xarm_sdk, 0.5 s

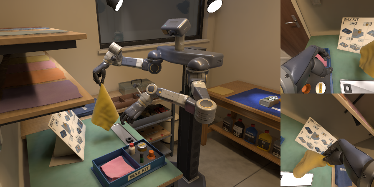R 539 -173 1197, 0 0 -100, 96 -29 0, 0, tips 14 39 126, 24 50 125, 2 49 126, -10 43 56, -22 42 51. L 500 80 1031, 15 -48 -87, -95 -31 1, 30, tips 15 -24 124, 24 -69 126, 7 -70 125, -10 -40 66, -21 -39 60. Base. Camera 955 988 1576, -49 -80 -35, -85 53 -3
right.set_servo_cartesian([539.3, -173.5, 1197.2, 180.0, 0.0, 73.2])
right.set_gripper_position(0)
right.move_thumb(13.9, 38.6, 125.6)
right.move_index(24.5, 49.6, 125.5)
right.move_middle(1.6, 49.5, 125.9)
right.move_ring(-10.4, 43.2, 56.1)
right.move_little(-22.0, 41.9, 50.8)
left.set_servo_cartesian([500.3, 79.7, 1031.1, 179.7, -30.0, -71.7])
left.set_gripper_position(265)
left.move_thumb(15.0, -24.3, 124.3)
left.move_index(24.1, -68.8, 125.6)
left.move_middle(6.6, -69.6, 125.2)
left.move_ring(-9.6, -40.2, 65.5)
left.move_little(-21.3, -39.1, 59.6)
base.move(0.0, 0.0, 0.0)

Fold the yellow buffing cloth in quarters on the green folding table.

right.set_servo_cartesian([539.3, -173.5, 1197.3, 180.0, 0.0, 73.2])
right.move_thumb(17.7, 65.9, 114.8)
right.move_index(20.5, 38.2, 120.8)
right.move_middle(5.4, 38.4, 119.6)
right.move_ring(-10.6, 43.5, 56.0)
right.move_little(-21.4, 41.1, 51.4)
left.set_gripper_position(267)
left.move_thumb(15.1, -24.4, 124.2)
left.move_index(24.1, -69.0, 125.6)
left.move_middle(6.5, -69.6, 125.1)
left.move_ring(-9.6, -40.1, 65.6)
left.move_little(-21.1, -39.2, 59.3)
base.move(0.0, 0.1, 0.0)
